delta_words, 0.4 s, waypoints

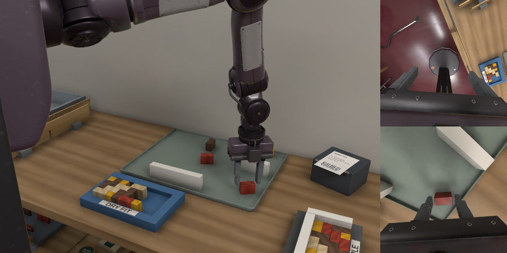R 160 567 912, 0 100 -1, 99 0 15, 47. L -574 213 798, 0 100 0, 85 0 52, 110. Base. Camera 1470, 0 41 91, 100 -1 0

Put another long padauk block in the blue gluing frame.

R down 11 near 1 tipaway 0 L right 0 tipaway 0 B500500500
